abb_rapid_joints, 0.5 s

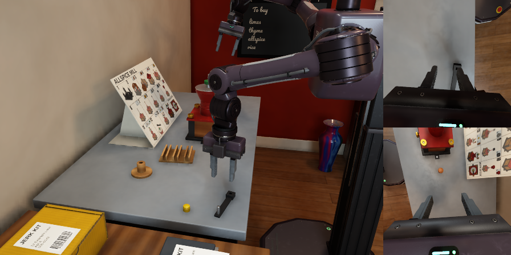R joints 144 66 -122 110 -81 24 -135, 479 -297 302, 24 20 -95, 97 -5 24, 64. L joints 118 74 -133 112 -72 0 -160, 402 372 63, 0 1 -100, -97 25 0, 44. Torso joints 703. Base. Camera 323 1153 553, 20 -90 -40, -98 -21 -1
T_ROB_R: MoveAbsJ [144.3,66.4,-122.3,110.4,-81.4,24.1,-134.6], vmax, fine, tool0;
T_ROB_R: g_MoveTo 64.3;
T_ROB_L: MoveAbsJ [117.7,74.5,-133.2,111.9,-72.1,0.3,-159.7], vmax, fine, tool0;
T_ROB_L: g_MoveTo 43.8;
Set_torso [702.9];
Set_base [0.0,0.0,0.0];

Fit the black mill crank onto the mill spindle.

T_ROB_R: MoveAbsJ [143.6,65.9,-122.6,109.2,-80.9,24.1,-135.3], vmax, fine, tool0;
T_ROB_L: MoveAbsJ [117.2,73.3,-133.1,111.1,-71.6,0.8,-159.4], vmax, fine, tool0;
Set_base [-31.5,23.3,0.0];
